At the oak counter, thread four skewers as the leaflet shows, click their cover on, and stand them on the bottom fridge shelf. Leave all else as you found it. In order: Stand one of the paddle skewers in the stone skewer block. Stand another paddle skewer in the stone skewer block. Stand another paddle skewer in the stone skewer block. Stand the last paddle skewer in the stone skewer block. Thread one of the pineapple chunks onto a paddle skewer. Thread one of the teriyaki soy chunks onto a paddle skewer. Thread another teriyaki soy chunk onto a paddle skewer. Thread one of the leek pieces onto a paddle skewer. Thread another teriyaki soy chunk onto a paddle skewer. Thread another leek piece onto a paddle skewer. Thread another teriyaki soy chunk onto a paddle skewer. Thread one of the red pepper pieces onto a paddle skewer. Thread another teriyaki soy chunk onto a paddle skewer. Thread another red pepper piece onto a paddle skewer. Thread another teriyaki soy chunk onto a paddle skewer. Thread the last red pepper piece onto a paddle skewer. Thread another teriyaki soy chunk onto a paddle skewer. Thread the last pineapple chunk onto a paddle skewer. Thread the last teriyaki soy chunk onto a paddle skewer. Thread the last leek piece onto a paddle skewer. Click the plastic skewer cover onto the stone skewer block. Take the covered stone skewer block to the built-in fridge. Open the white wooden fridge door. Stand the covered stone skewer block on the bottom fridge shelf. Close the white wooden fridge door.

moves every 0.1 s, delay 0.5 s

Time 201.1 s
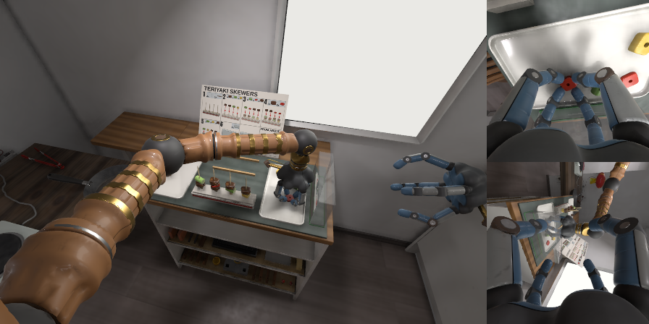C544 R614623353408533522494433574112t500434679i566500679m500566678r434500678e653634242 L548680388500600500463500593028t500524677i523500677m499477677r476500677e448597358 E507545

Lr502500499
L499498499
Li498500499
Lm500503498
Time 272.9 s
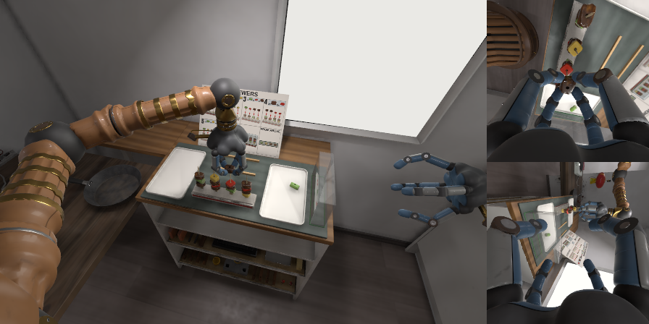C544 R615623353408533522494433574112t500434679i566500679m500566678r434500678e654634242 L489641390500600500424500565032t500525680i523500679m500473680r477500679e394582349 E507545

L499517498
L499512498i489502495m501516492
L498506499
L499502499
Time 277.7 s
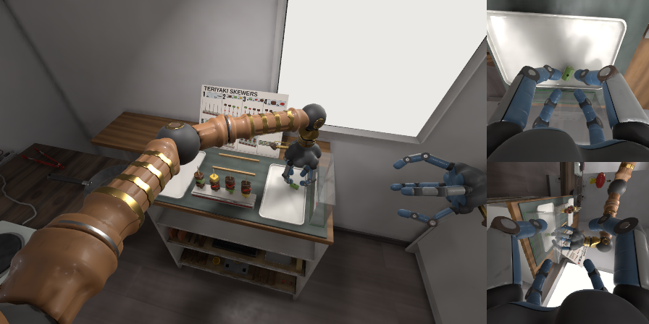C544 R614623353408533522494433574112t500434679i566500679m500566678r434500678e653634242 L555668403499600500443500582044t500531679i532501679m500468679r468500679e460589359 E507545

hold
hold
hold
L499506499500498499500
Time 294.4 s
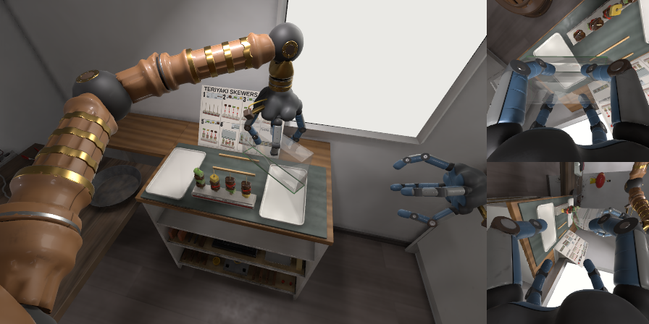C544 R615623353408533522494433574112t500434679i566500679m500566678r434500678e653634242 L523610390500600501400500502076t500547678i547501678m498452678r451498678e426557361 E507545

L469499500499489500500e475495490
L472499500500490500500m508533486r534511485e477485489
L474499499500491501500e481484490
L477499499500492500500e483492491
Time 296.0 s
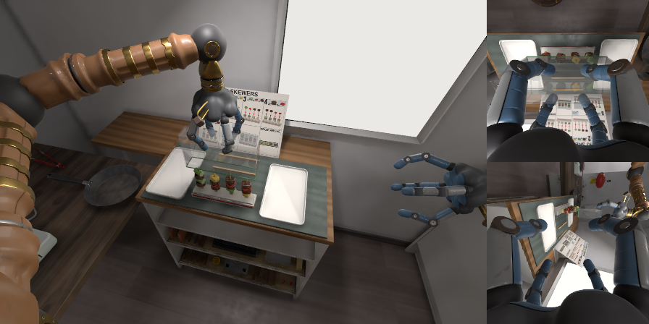C544 R615623353408533522494433574112t500434679i566500679m500566678r434500678e654634242 L482611390500600500415500448076t500547678i547501678m498452678r451499678e388554347 E507545

L496510499
L497514499i468489486m511533486r534514485
L498515500e500508501
L499518499e500509501
L499520498e500512501
L499525499e501514501
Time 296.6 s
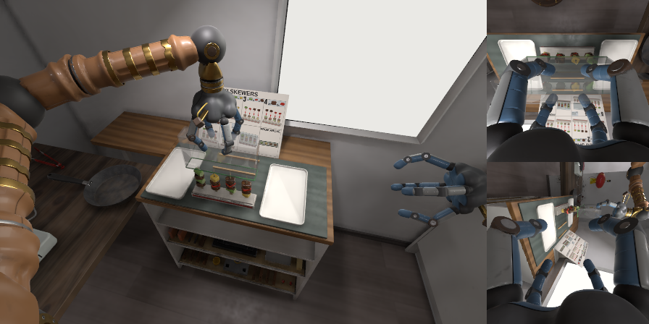C544 R615623353408533522494433574112t500434679i566500679m500566678r434500678e654634242 L481612391500600499415499447076t500547678i547501678m498452678r451499678e388554347 E507545

L498528499e501515501
L498528499m512533486r534515485
L499524499
L499522499
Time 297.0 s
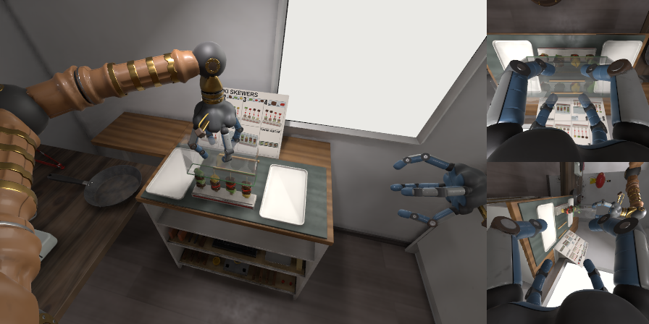C544 R615624353408533522494433574112t500434679i566500679m500566678r434500678e653634242 L481621390500600499415499447076t500547678i547501678m498452678r451499678e387559346 E507545

L499519499
L499517499
L499514499e500506500
L498511499t499476490i468488485r534516484
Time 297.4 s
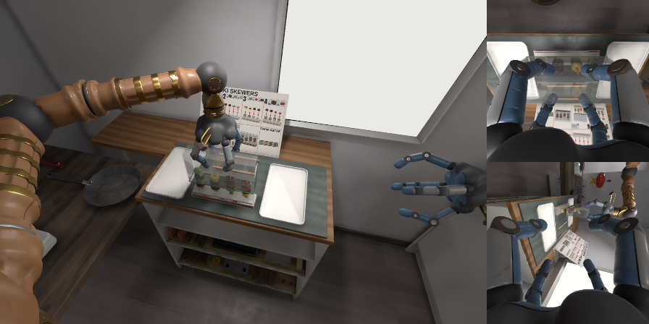C544 R615623353408533522494433574112t500434679i566500679m500566678r434500678e654634242 L481632391500600499415499447076t500547678i547501678m498452678r451499678e386564346 E507545

L498509499
L499507499
L499506499t499476491m513533486
L499505499
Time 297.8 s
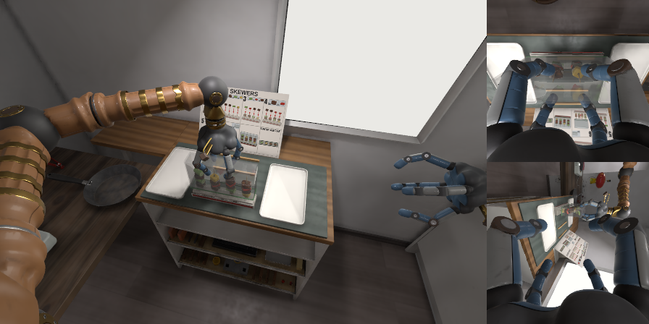C544 R615623353408533522494433574112t500434679i566500679m500566678r434500678e654634242 L481641391500600499415499447076t500547678i547501678m498452678r451499678e387570346 E507545

L499504498
hold
hold
L499503499t499477491i468487486m514533486r534517485
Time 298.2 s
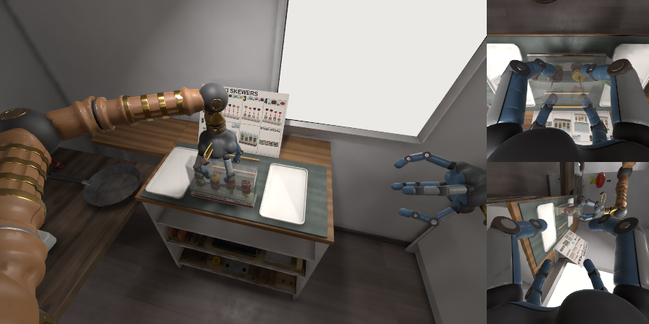C544 R615622353408533522494433574112t500434679i566500679m500566678r434500678e654634242 L481645391500600499415499447076t500547678i547501678m498452678r451499678e387572346 E507545

hold
Lt499476490
hold
hold
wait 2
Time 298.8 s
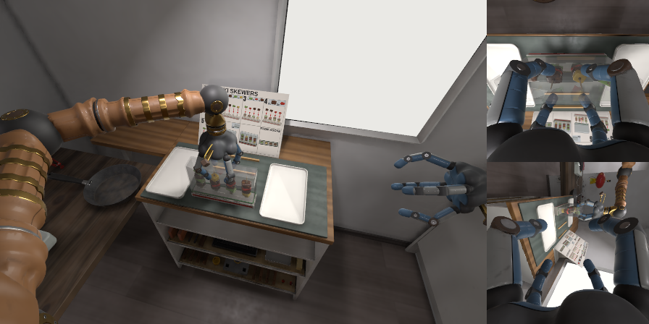C544 R615622354408533522494433574112t500434679i566500679m500566678r434500678e654634243 L481646391499600500415499447076t500547678i547501678m498452678r451499678e387572347 E507545

L498501498t499477490m515533485r534518484
hold
L499500499t499476490
L499498499t499476490m516532486
L499499499
L499500499501499500500
L499501499
L499502499
L499502500500500500500
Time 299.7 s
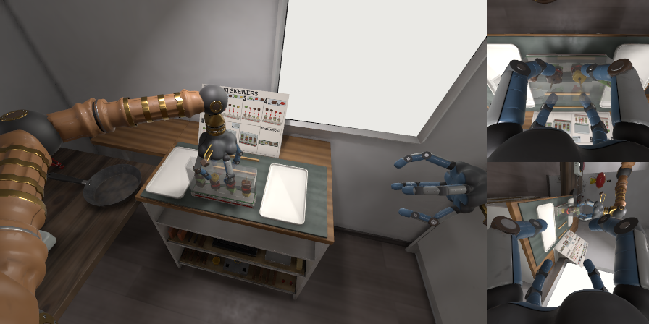C544 R615622353408533522494433574112t500434679i566500679m500566678r434500678e654634243 L481646391500600499415500447076t500548678i547501678m498452678r451500678e386573346 E507545

L498501500499501498500t499476491i468485486r534518484
L498502499499502497500
L498504499
L499506499t499476490i468486485m517532485
L500506499500499501500t499476491
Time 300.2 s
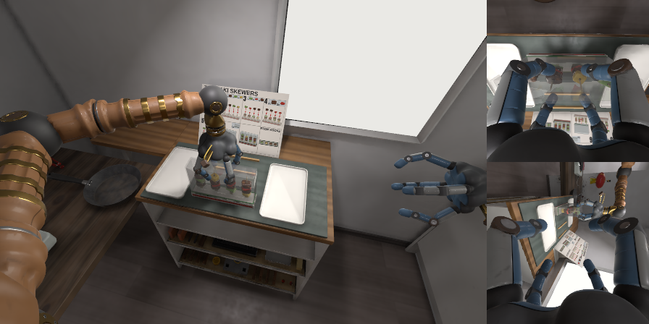C544 R615622353408533522494433574112t500434679i566500679m500566678r434500678e654634243 L481647391500600500415500447076t500548678i547501678m499452678r451500678e386574346 E507545

L500506499501498503500t499476491
L499507499502498504500t499476491i467485485m516532486
L499508499502499504500t499476490
L498509499i467498487m500532487r533500487
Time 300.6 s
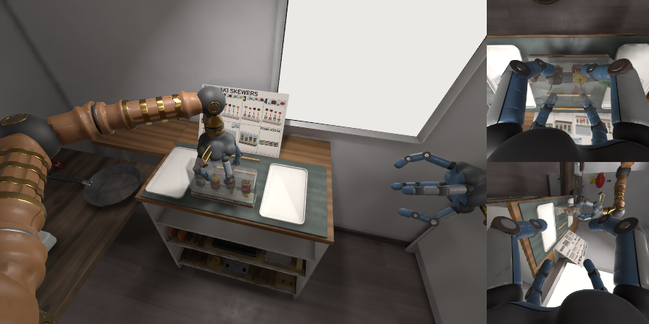C544 R615622353408533522494433574112t500434679i566500679m500566678r434500678e654634243 L481648391502600498414501448076t500548678i547500678m499452678r451500677e385575346 E507545

L497509499500501499500
L496510499499502497500
L497510500499502496500
L498510499499500496500
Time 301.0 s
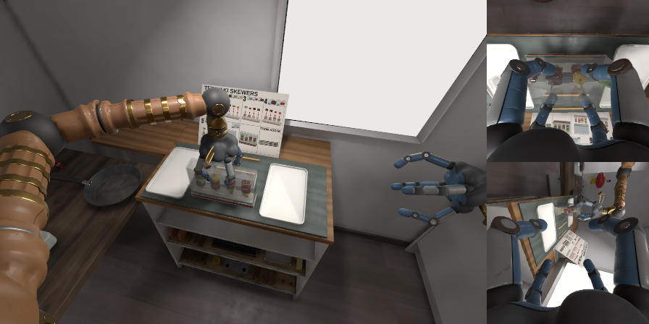C544 R615622354408533522494433574112t500434679i566500679m500566678r434500678e654634243 L481648391498600500415498447076t500548678i548502677m500453677r452500677e388573347 E507545

L499510499499497497500
L499511499500496499500
L500510498501496502500
L500510498501497504500
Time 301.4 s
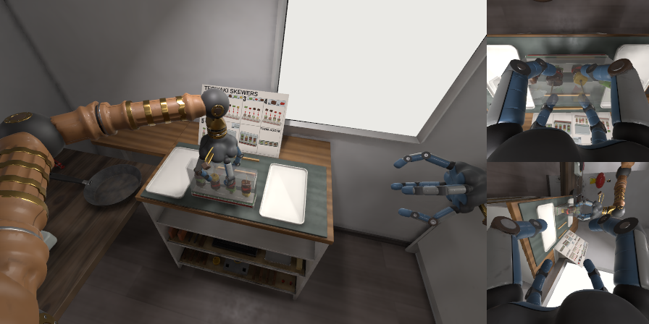C544 R615622354408533522494433574112t500434679i566500679m500566678r434500678e654634244 L481648391500600500415500448075t500547677i545502677m497453677r452497677e386575347 E507545

L500510498501499504500
L498510498500501502500
L497510498500502499500
L497510498500502496500
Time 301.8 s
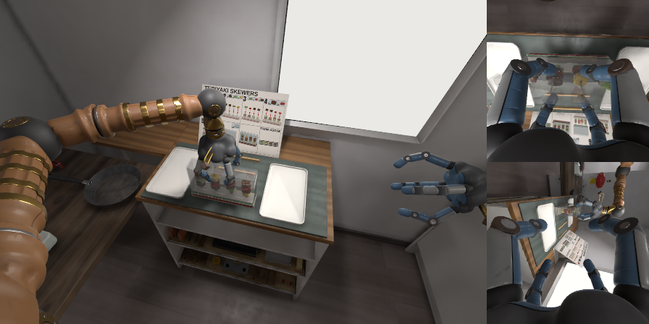C544 R615622354408533522494433574112t500434679i566500679m500566678r434500678e654634244 L481649391502600500417502445073t500546676i546503677m498453677r453495676e385576346 E507545

L497511499500501495500
L499499500500500502500
hold
L500501500500500501500
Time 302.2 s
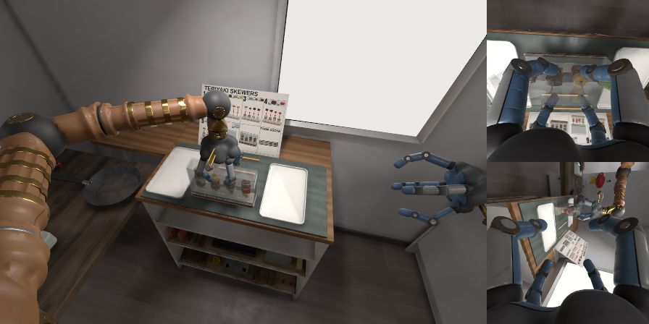C544 R615622354408533522494433574112t500434679i566500679m500566678r434500678e654634243 L481649391498600502417499444071t500545676i544506676m497455676r453494677e387575347 E507545

hold
hold
hold
hold
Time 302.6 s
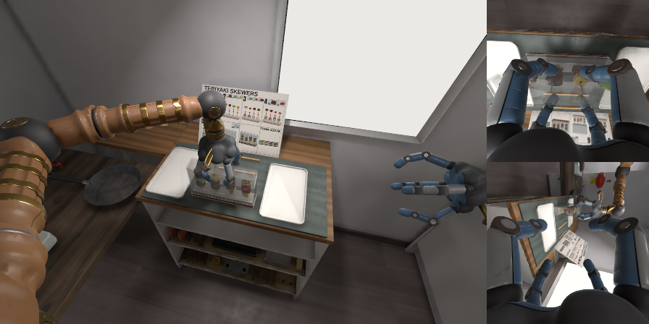C544 R615622354408533522494433574112t500434679i566500679m500566678r434500678e654634244 L481648391500600502417501444071t500544676i544504676m497454677r453493677e386576347 E507545

hold
hold
hold
R488504502500500501500 L499498500t500484494i478496492m503523492r525504491
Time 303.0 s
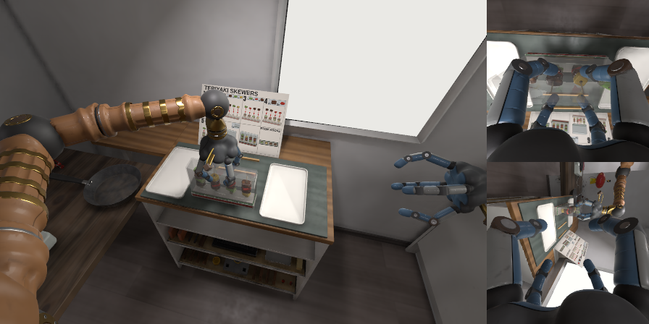C544 R615622354408533522494433574112t500434679i566500679m500566678r434500678e654634243 L481649390499600502417500444071t500545676i544505676m497454677r453494677e386575346 E507545

R477509506501500503500 L499496500t500494499i492498498m501508498r509501498
R467513510501500504500 L498493499t500501500i501500500m500499500r499500500
R461516512502500505500e481520508 L498490499
R455518512502500506500e478522508 L499485499t500501499i501500499m500499499r499501499
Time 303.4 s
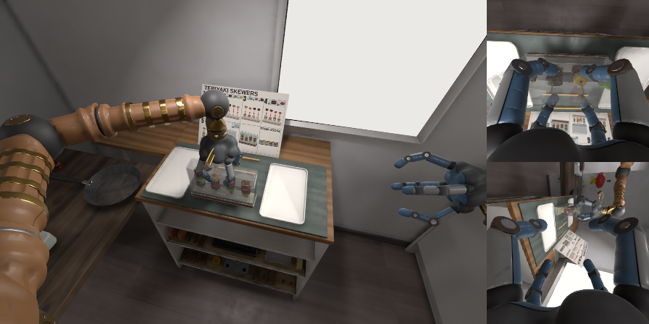C544 R615622354408533522494433574112t500434679i566500679m500566678r434500678e654634243 L481649390499600502417500444071t500545676i544505676m497455677r453494677e386575346 E507545

R453519513502501506500e475524509 L499480499t500501499i501499499m501498499r498501499
R452520514501501506500e473525510 L497473499t500505500i507498500m501494500r494502500
R452520514501500506500e473523511 L493467501500500499500t500514501i516495501m503486501r486504501
R452520514502500506500e472522511 L483473504498500493500t500517502i518495502m503484502r485505502
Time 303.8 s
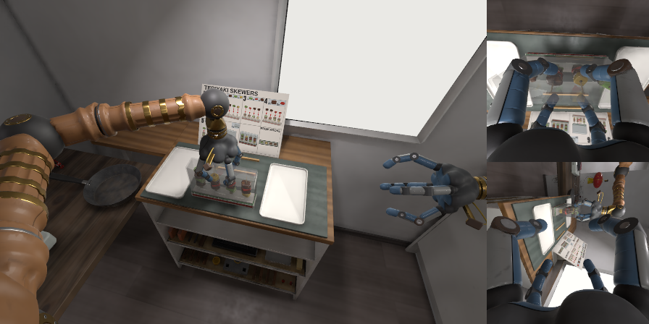C544 R606626356407529522496433574112t500434679i566500679m500566678r434500678e649639244 L481648390499600501417500444074t500547677i545506677m496453678r452494678e386575346 E507545

R453520515502501505500e472521511 L472484506496501486500t500512502
R452519514502501505500e472519511 L462493508495501482500t500505501
R454519513502500506500e472516510 L458497509496501481500
R457518513501500505500e474514510 L458499510496500481500
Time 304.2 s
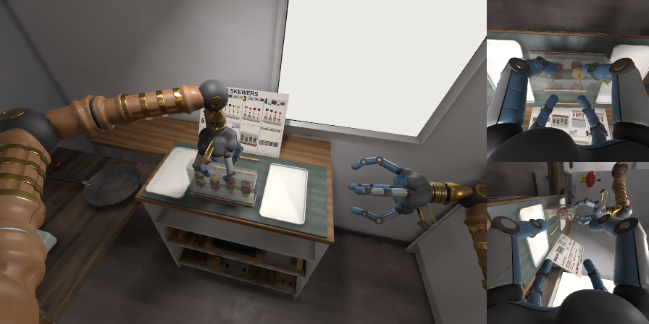C544 R584635363404518522504431572112t500434679i566500679m500566678r434500678e636652248 L481638390499600502417501444082t500551677i550505676m497449677r448495677e385569346 E507545

R461517512501501505500e476512510 L458500510495500482500r500501500
R464516510501501505500e478511509 L460500510495501482500
R466514509501500504500e480509509 L461501509496501482500
R469512509501501502500e485506509 L464504508496500482500
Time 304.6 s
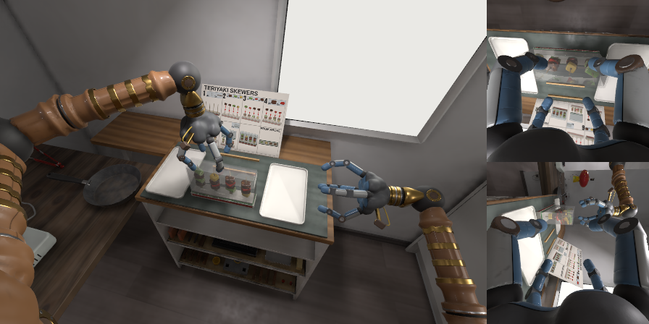C544 R566643369403510523509429570112t500434679i566500679m500566678r434500678e626659251 L471631393516599498418512445110t500565679i565501678m500435679r435499679e373574336 E507545

R471510507 L468507507496500483500
R474508506 L474512505496501484500
R477508505 L479515505496501485500
R481507504 L485518503496500486500e507522497
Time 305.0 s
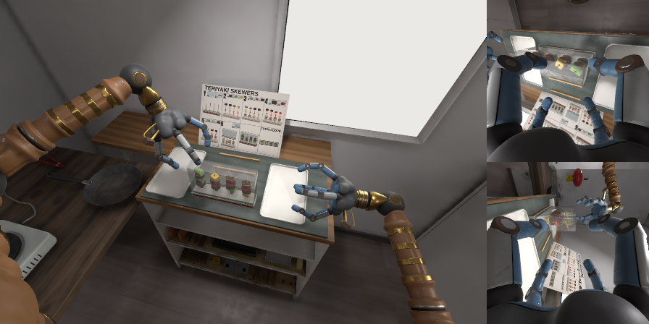C544 R548650374403502523515429569112t500434679i566500679m500566678r434500678e616665255 L454630397543590491423532444111t500565679i565501678m500435679r435500679e361588322 E507545

R483505504 L489519502497500487500
R486504503 L492520501498500489500
R488503501 L494520501498500490500
R492502501e501498505 L496520500498501491500
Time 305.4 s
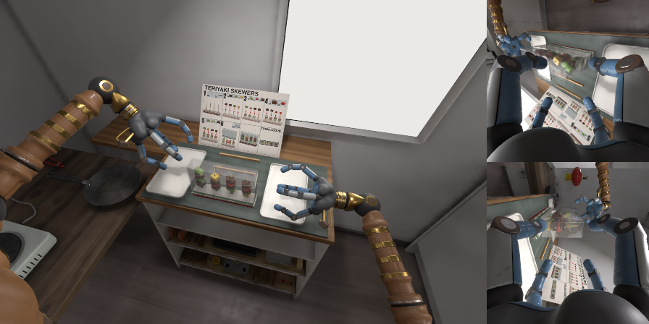C544 R535655378403500523516429568112t500434679i566500679m500566678r434500678e610667258 L440633400566574486434548443111t500565679i565501678m500435679r435500679e360601313 E507545

R494501500 L498519499498501492500
R497501500 L499516500498500493500
L499513500498500494500
L499511499499500495500
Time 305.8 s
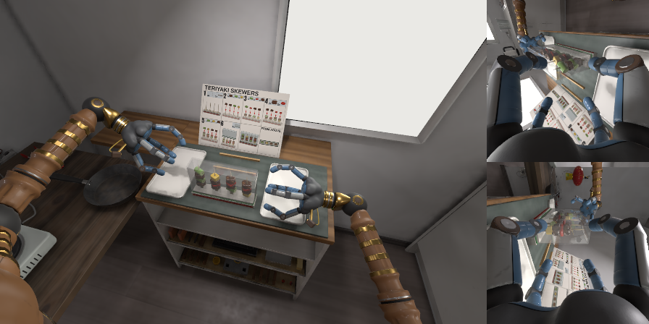C544 R526658380403500523516429569112t500434679i566500679m500566678r434500678e606668260 L435641402579558482444558440111t500565679i565501678m500435679r435500679e363611311 E507545

L500509499499500496500
L500506499e504500504
L500503499500500499500e502498504
L500501499500500499500
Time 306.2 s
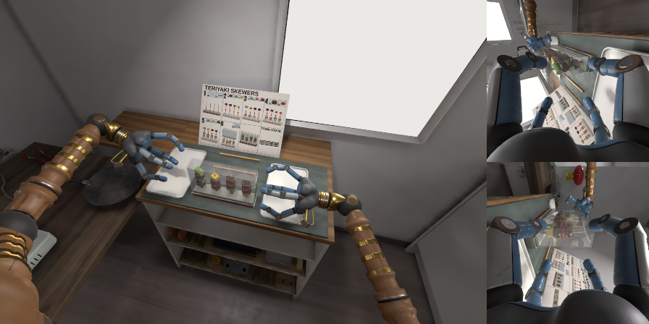C544 R523659381403500523516429569112t500434679i566500679m500566678r434500678e606668261 L433650402586547480452563439111t500565679i565501678m500435679r435500679e367618311 E507545

hold
hold
hold
hold
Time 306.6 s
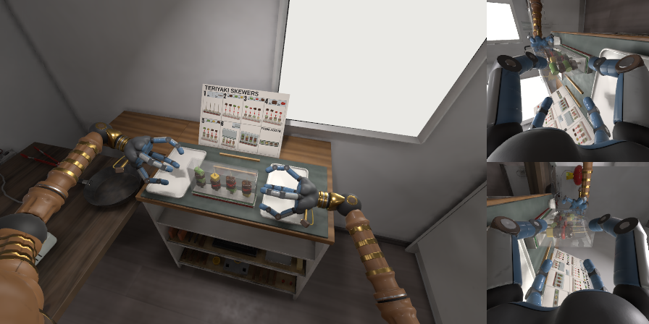C544 R523659381403500523517429569112t500434679i566500679m500566678r434500678e606668261 L433654402589541479456565438111t500565679i565501678m500435679r435500679e370621312 E507545

hold
R502500498 L502499498
hold
hold
R501499499 L501499499
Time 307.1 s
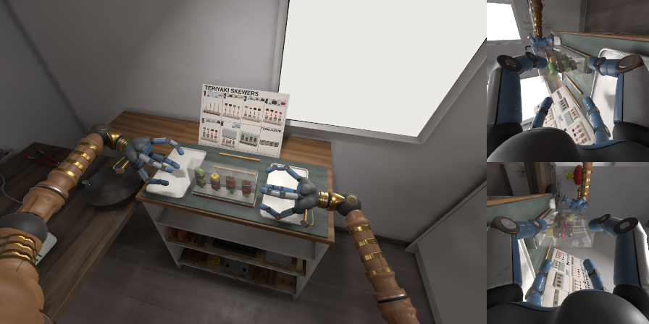C544 R523659381403500523517429569112t500434679i566500679m500566678r434500678e606668261 L432654402589540479456565438111t500565679i565501678m500435679r435500679e370621312 E507545

hold
R499499499
R491499501
R480499503
R469499506
R462499509e494498518
R461500509e495497519
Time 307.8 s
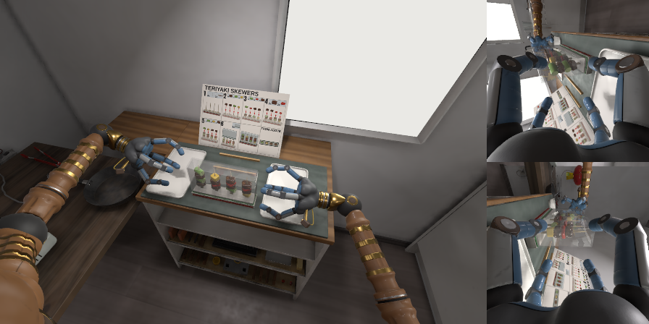C544 R524659381403500523517429569112t500434679i566500679m500566678r434500678e606668261 L433655402589540479456565438111t500565679i565501678m500435679r435500679e370621312 E507545

R463500508e493497518
R468499507e493497516
R474499506e494498514
R480499505e495498512
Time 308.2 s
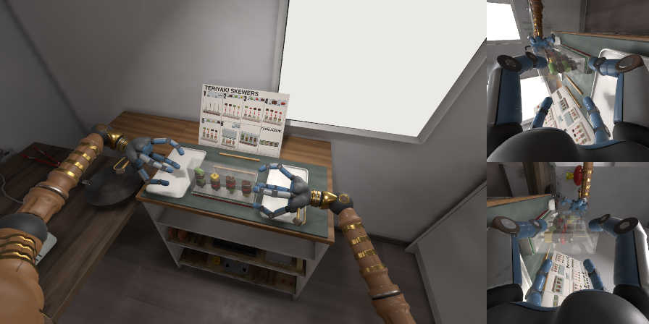C544 R515659382403500523516429569112t500434679i566500679m500566678r434500678e604668264 L433655402589540479456565438111t500565679i565501678m500435679r435500679e370621312 E507545

R484499503e496498509
R490498501e497498506
R495499500e498499504
Re499499503
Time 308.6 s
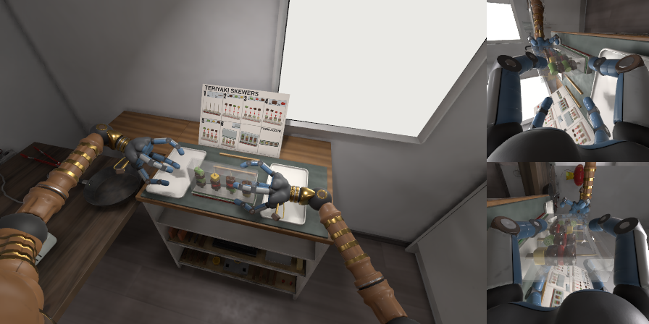C544 R498659386403500523516429569112t500434679i566500679m500566678r434500678e601667272 L433655402589540479456565438111t500565679i565501678m500435679r435500679e370621312 E507545

R500499499
hold
hold
Rt500503500i497500500m500497500r503500500
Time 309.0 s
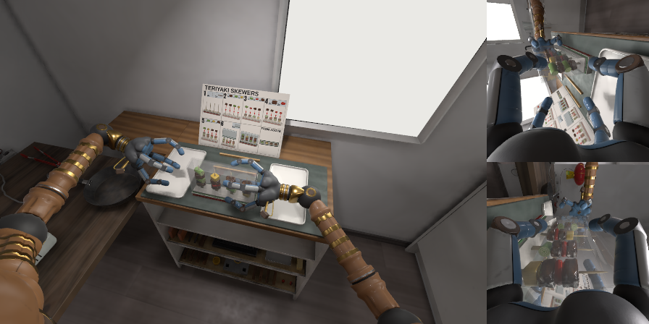C544 R491659388403500523516429569112t500434679i566500679m500566678r434500678e600666275 L433655402589540479456565438111t500565679i565501678m500435679r435500679e370621312 E507545

Rt500508500i492500500m500492500r508500500
Rt500512500i488500500m500488500r512500500
Rt500512500i488500500m500488500r512500500
Rt500512500i488500500m500489500r511500500
Rt500512500i488500500m500489500r511500500
Rt500499500i492500500m500489500r511500500
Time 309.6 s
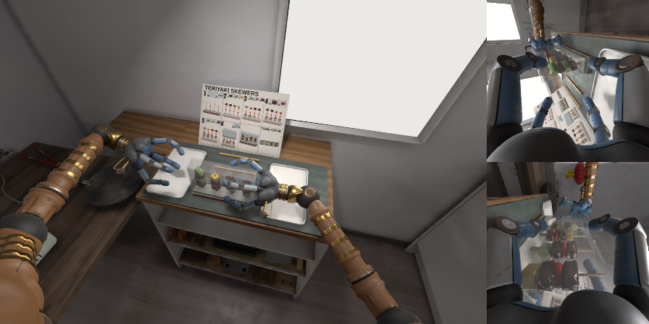C544 R490659388403500523517429569109t500436679i565500679m500565678r435500678e599666276 L433655402589540479456565438111t500565679i565501678m500435679r435500679e370621312 E507545

Rt500506498i492500498m500492498r508500498
Rt500518493i476500490m500476491r524500491
Rt500531487i461501481m500463482r537499482
Rt500532486i458502479m501459480r540499480
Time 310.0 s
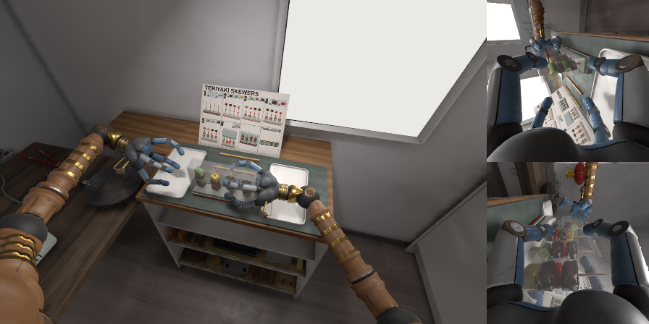C544 R490659388403500523516429569084t500449679i552500679m500552679r448500679e599666276 L433655402589540479456565438111t500565679i565501678m500435679r435500679e370621312 E507545

Rt500530487i462503482m503461481r539497481
Rr538496482
R502498499i463504483r538495482
R502497499m504462482
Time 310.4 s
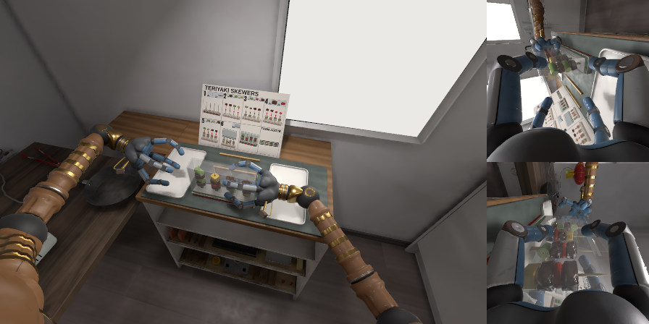C544 R490659388403500523516429569078t500450679i548498678m499548678r452501678e599666276 L433655402589540479456565438111t500565679i565501678m500435679r435500679e370621312 E507545

R503495499
R503493499i463505483m505462482r539494482
R502490499
R501488498
R501488498i464507483m506463482r539494481
R501487498
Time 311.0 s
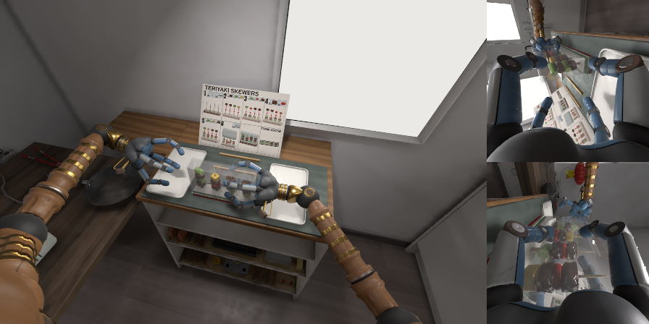C544 R490659388403500523516429569076t500452678i546498677m498547677r453502678e599666275 L433655402589540479456565438111t500565679i565501678m500435679r435500679e370621312 E507545

R501489498501500502500
R501492498i464508483m508463483r540493481
hold
hold
